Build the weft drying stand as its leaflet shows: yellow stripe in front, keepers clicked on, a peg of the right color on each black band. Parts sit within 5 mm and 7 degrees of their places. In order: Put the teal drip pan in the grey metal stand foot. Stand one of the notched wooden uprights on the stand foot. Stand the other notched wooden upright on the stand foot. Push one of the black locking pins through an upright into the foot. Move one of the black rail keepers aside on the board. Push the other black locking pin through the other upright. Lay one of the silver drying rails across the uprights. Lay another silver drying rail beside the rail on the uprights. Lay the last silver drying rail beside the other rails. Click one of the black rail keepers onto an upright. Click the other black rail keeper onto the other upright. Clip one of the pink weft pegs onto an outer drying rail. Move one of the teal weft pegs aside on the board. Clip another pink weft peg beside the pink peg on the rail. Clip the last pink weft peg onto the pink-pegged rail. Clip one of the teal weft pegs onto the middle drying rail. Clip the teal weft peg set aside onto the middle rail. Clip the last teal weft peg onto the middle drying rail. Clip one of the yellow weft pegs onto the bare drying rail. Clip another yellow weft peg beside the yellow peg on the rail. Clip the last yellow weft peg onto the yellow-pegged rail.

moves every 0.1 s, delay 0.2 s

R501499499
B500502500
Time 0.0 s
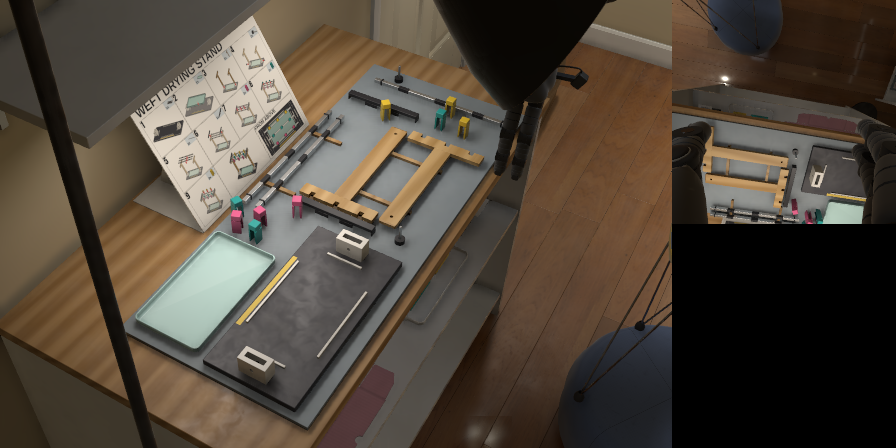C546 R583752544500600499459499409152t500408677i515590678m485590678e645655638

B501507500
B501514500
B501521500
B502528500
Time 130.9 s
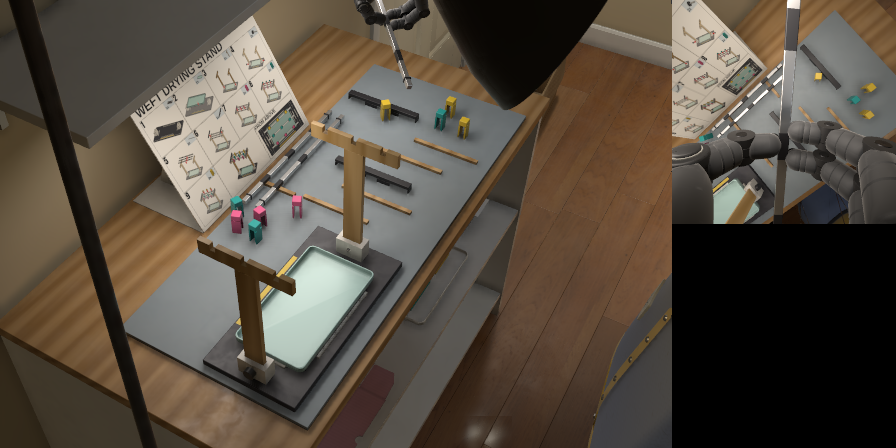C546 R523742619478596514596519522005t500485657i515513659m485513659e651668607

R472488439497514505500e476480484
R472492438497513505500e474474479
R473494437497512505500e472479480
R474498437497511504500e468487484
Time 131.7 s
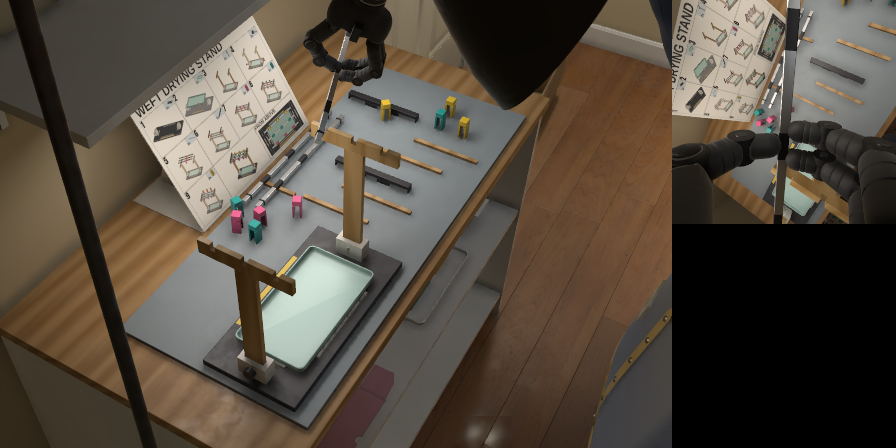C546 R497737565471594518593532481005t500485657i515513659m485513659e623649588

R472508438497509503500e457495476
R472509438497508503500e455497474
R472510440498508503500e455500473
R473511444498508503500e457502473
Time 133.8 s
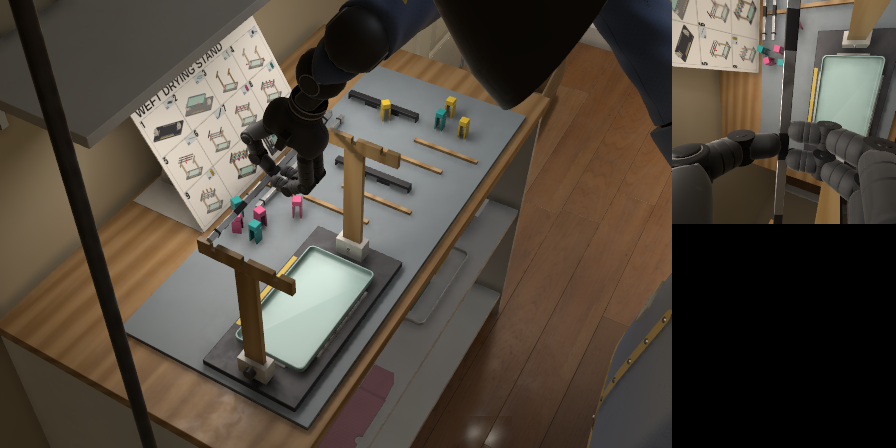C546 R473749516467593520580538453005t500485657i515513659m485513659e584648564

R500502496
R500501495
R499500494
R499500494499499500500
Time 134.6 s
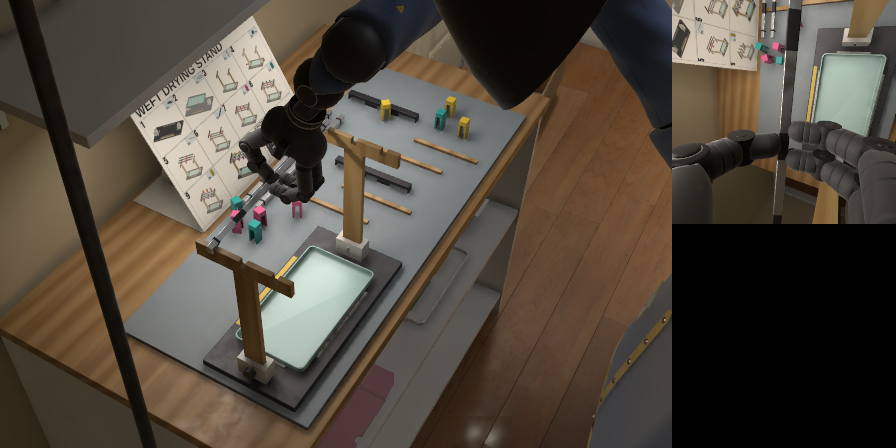C546 R472752514468592520580538454005t500485657i515513659m485513659e582648563

R502500498493500488500e492505498
R501501498491500486500e491500492
R500501498492500486500e491496486
R500501499493500488500t500506499
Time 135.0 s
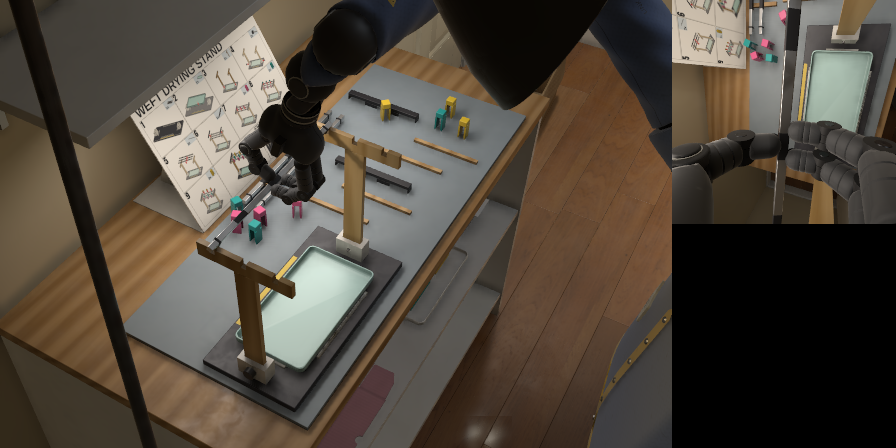C546 R473752513479597512584524451005t500486657i515513659m485512659e580649562

R500501500493500488500e487505491
R500501501494500489500
R500500500496500493500t500507497
R500501500498500496500
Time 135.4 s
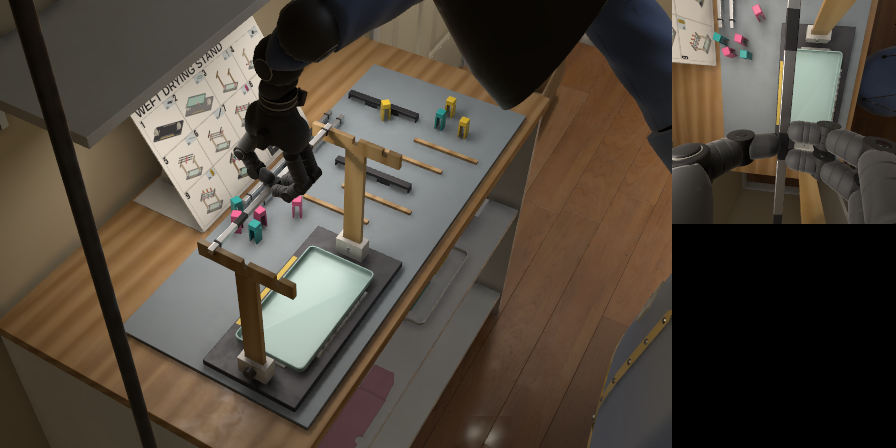C546 R474753513497600501586503449005t500485658i515513659m485512659e575649557

R500502500499500498500
R500502500499500498500
R500501499
hold
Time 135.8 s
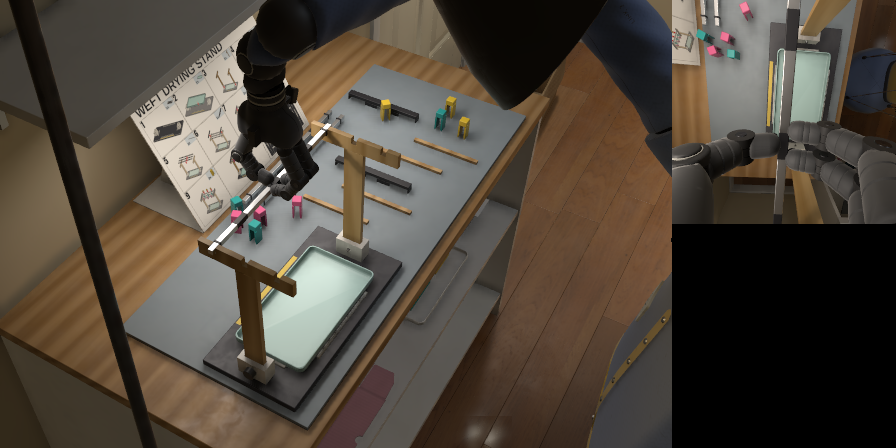C546 R473755514503600497586496449005t500485658i515513659m485512659e573651557

hold
hold
R501500499t500504498i500497498m500497498
Rt500501500i500499500m500499500
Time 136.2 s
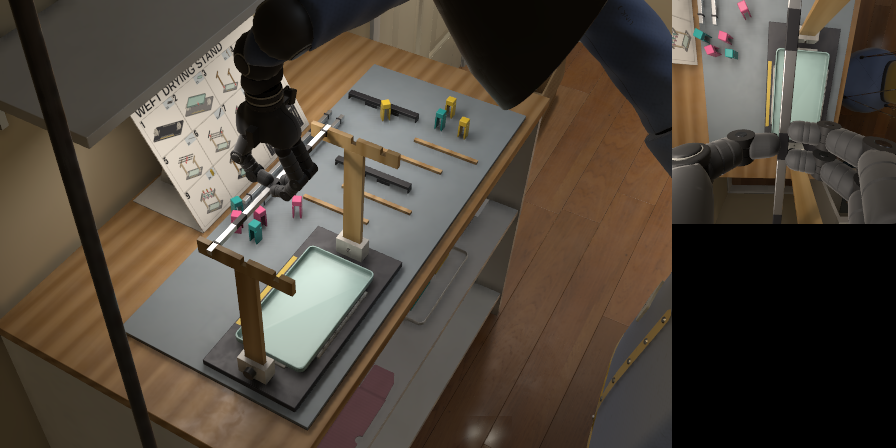C546 R473755514503600497586495449005t500485658i515513659m485512659e573651557

Rt500498500i500501500m500501500
Rt500497500i500503500m500503500
Rt500496500i500503500m500504500
Ri500503500m500503500
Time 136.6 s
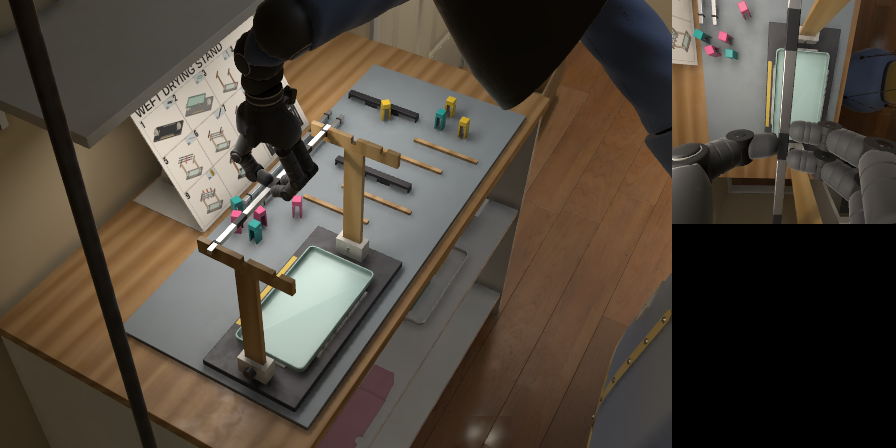C546 R473755514503600497586495449009t500483658i515514660m485514660e573651557

Rt500499500m500502500
hold
Ri500501500m500501500
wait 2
R501489498e502490491
R502479501e509480485
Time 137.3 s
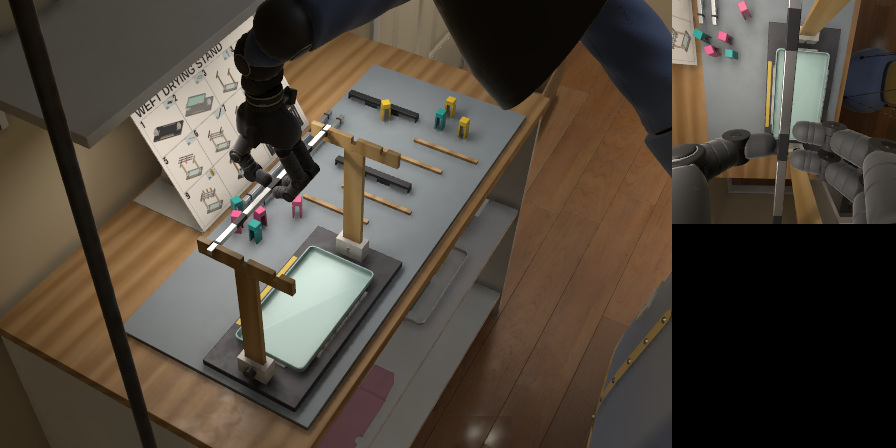C546 R473755514503600497586495449014t500481658i515518660m485517660e573651557

R509477513501500501500e517482497
R517483529501500502500e524490515
R522486545500500503500e532495527
R525488554501500503500e535497529
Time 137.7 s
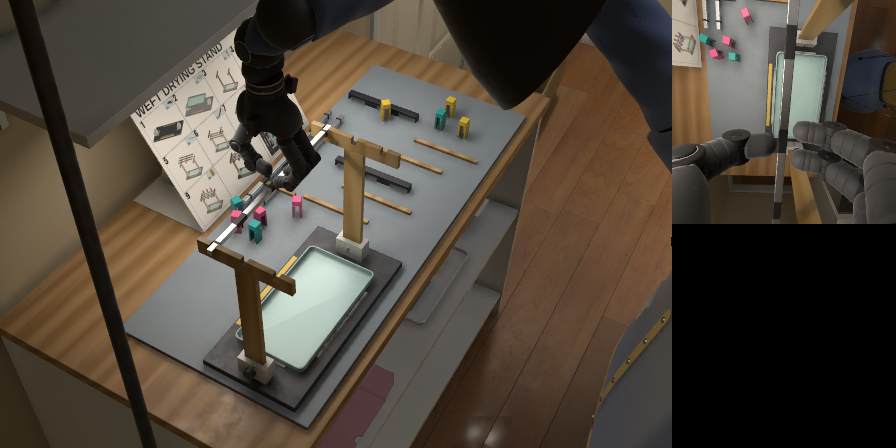C546 R475749516503600498586496449014t500481658i515518660m485518660e577645554

R524490556501500503500e535499529
R523494556502500503500e533501528
R520500557502500503500
R517506558503501503500e525515532
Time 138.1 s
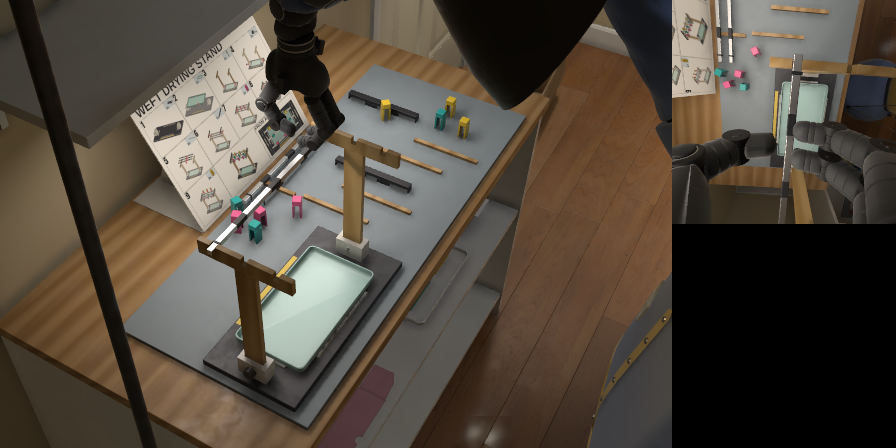C546 R484744538498600498586500449014t500481658i515518660m485518660e593642566

R513513558503501503500e522518531
R510520556504500504500
R506528552504500504500
R503536548504501505500
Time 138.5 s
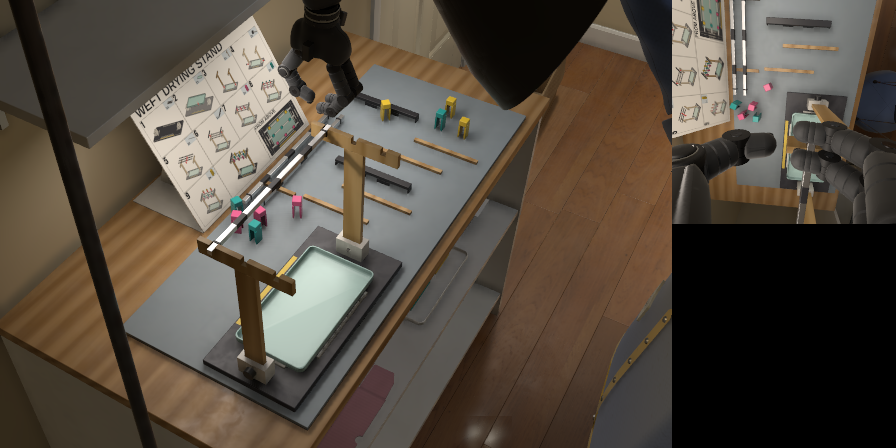C546 R492747563493600501586506449014t500481658i515518660m485518660e606647579

R498543543504501505500t500499500
R495548539504500504500
R492552534504500504500
R491554531504500504500
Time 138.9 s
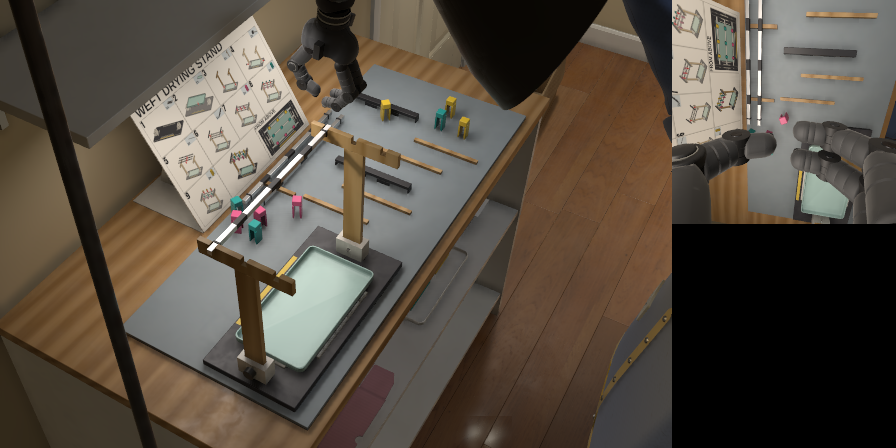C546 R493762585487599505585514449014t500481658i515518660m485518660e612657590

R490555529503500504500
R489555527503500504500
R487555526503501505500e488535514
R486554524
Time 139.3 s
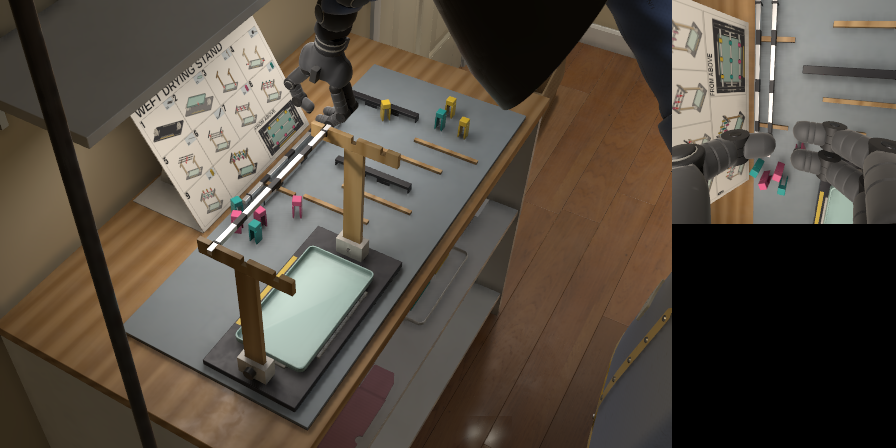C546 R489785600483598509584519450015t500480658i515518660m485518660e609670598

R487552520502500504500e489547517
R488548516502499504500e494558522
R493539511502500503500e499554520
R497528504e501542514
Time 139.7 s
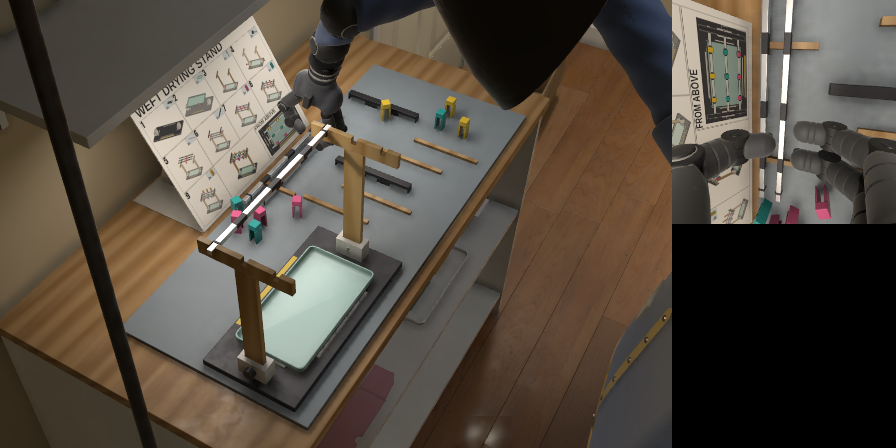C546 R483808611479597512583524450015t500480658i515518660m485518660e604685604

R499514500501500502500
hold
hold
R500498498
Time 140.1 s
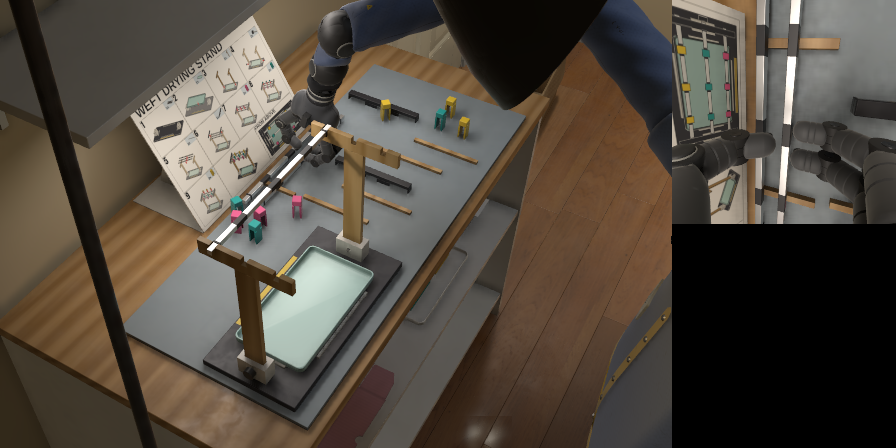C546 R482822615477596514582527450015t500480658i515518660m485518660e604702610

hold
hold
R500506499e497515503
R501512499e499524506
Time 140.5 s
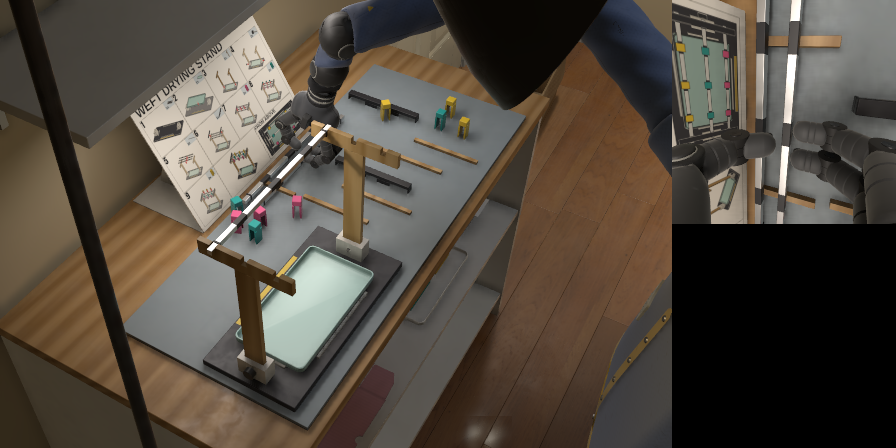C546 R481822615476596514582527450015t500480658i515518660m485518660e604702610

R503513498e501522506
R505507496e501510503
R507502494e502505502
R508499494
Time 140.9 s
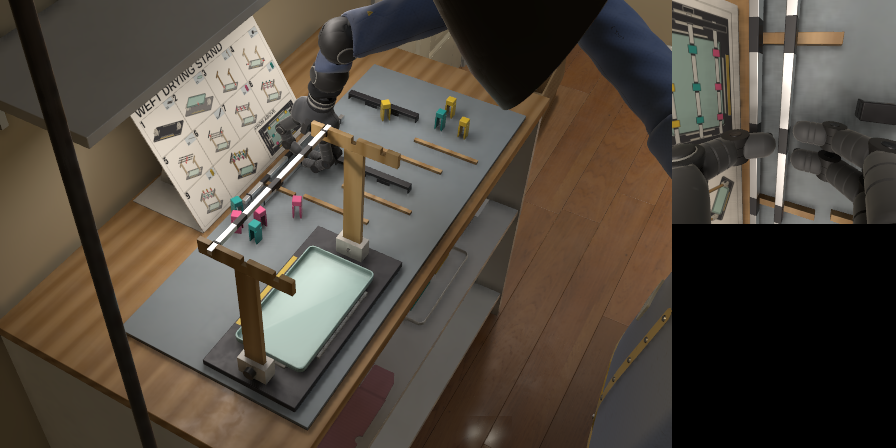C546 R482827615476596514582527450015t500480658i515518660m485518660e605708612

R508499494
R508499494
R509499494t500501501
R509499495
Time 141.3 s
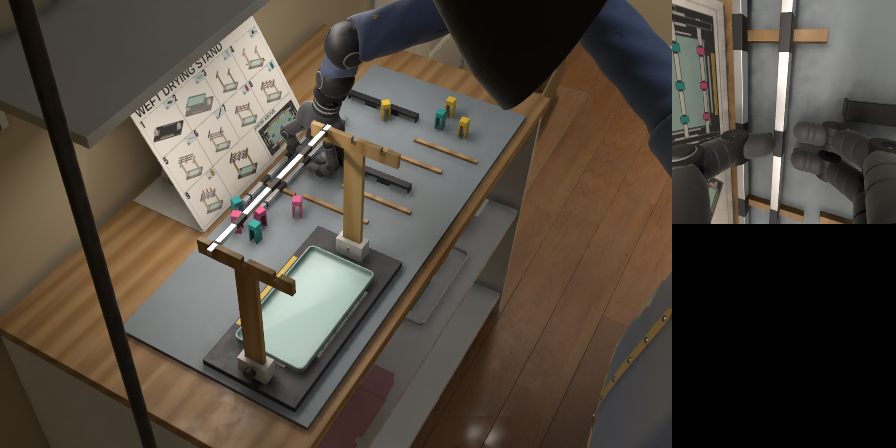C546 R485827613476596514582528450015t500480658i515518660m485518660e607708613

R508499494
R507499494
R505500496500501500500
hold
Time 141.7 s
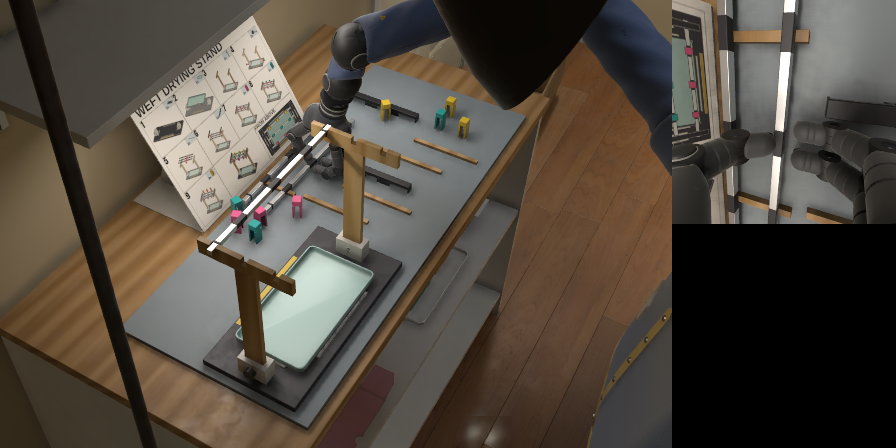C546 R488827611476596514582528450015t500480659i515518660m485518660e610709614

hold
hold
R501492499499499497500
R501486499497499494500
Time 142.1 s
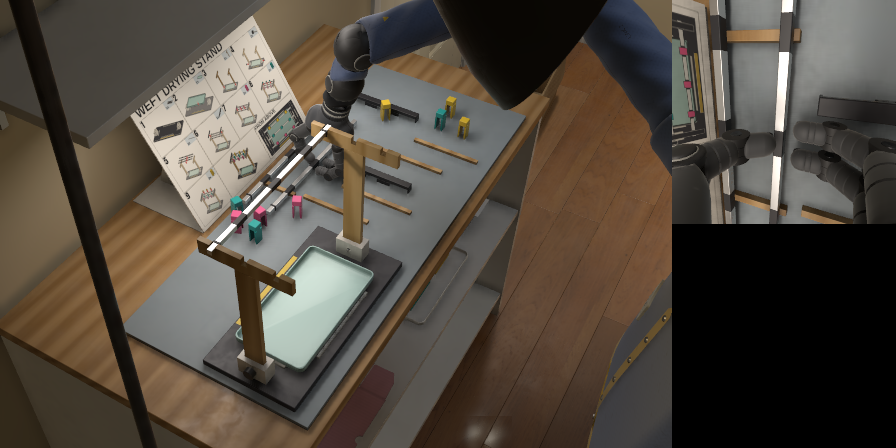C546 R489827610476596514582528450015t500481659i515518660m485518660e611709614

R498485500494500490500
R496489501492500486500
R495493501492500486500e456495479
R496496500493500488500
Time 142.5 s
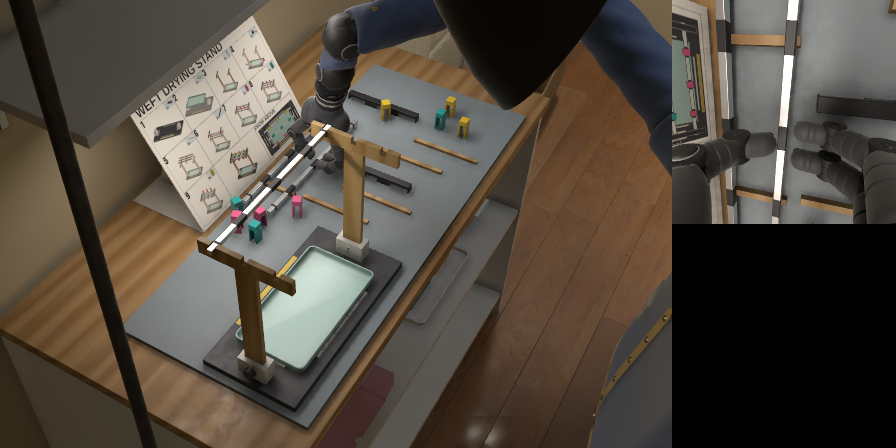C546 R489823610486599508585516449014t500481659i515518660m485518660e606706612

hold
hold
hold
hold
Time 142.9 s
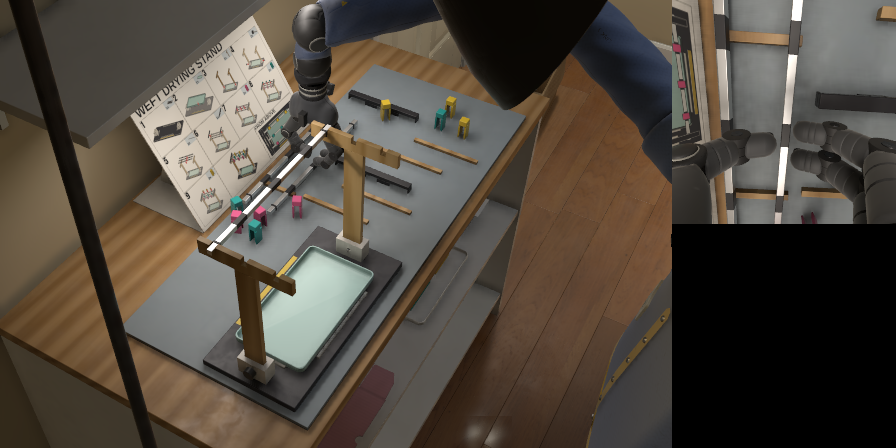C546 R488822611499600499586500448014t500481659i515518660m485518660e594704606

R500499498500500499500
hold
hold
R501505499500501501500
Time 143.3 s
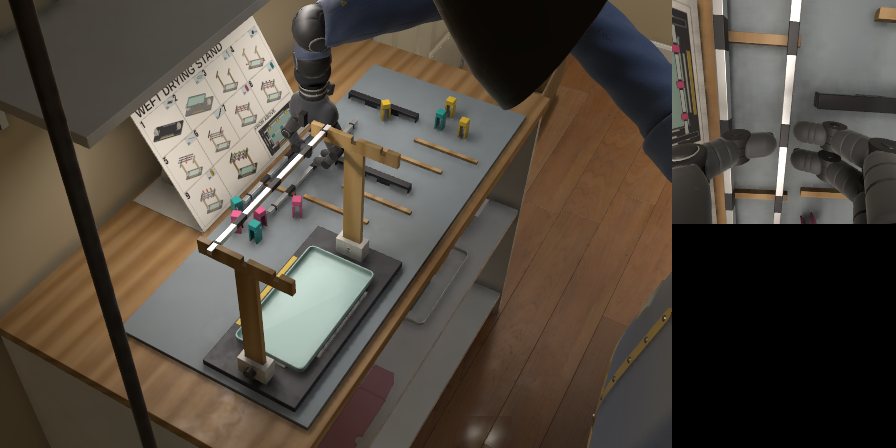C546 R488822611500600499586500449014t500481659i515518660m485518660e593704606

R502511499501502501500
R502513499501502500500
R500509498500501500500
R500505498
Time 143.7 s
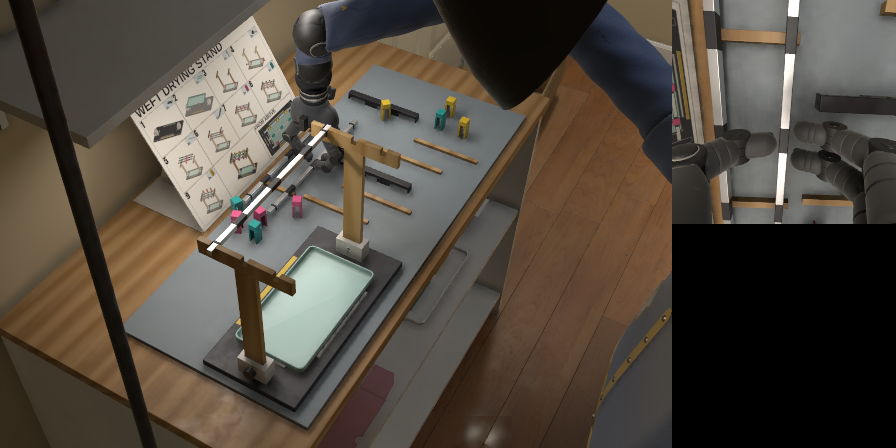C546 R488826611499600500585500447014t500481659i515518660m485518660e593706606

hold
hold
hold
Rt500505499i500495500m500495500
hold
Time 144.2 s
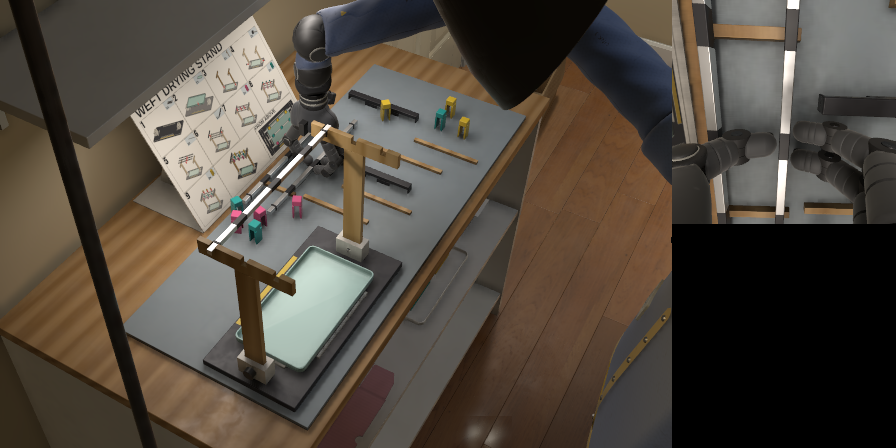C546 R488828611499600499584500446014t500481659i515518660m485518660e593708606

Rt500505500i500495500m500495500
Rt500499500i500499500m500499500
Rt500502498i500498498m500498498
Rt500505496i500495497m500495497
Rt500508495i500494497m500494497
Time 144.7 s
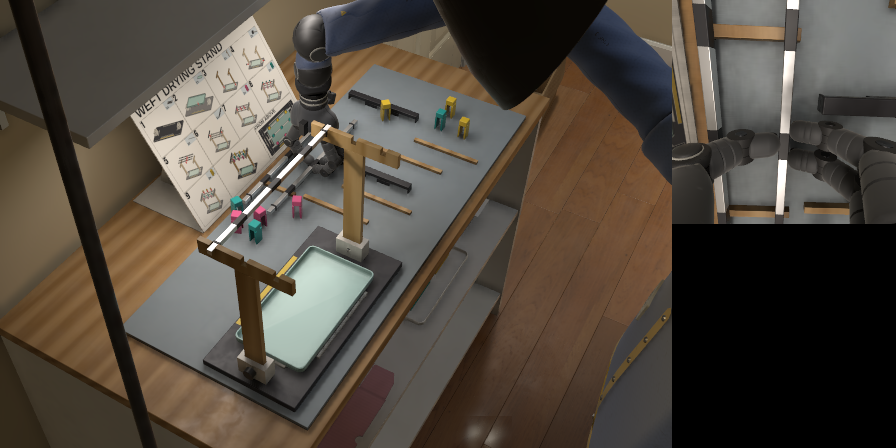C546 R488828611499600499584500447007t500484659i515514660m485514660e593708606

Rm500494497
Rt500508496i500494497m500493497
hold
hold
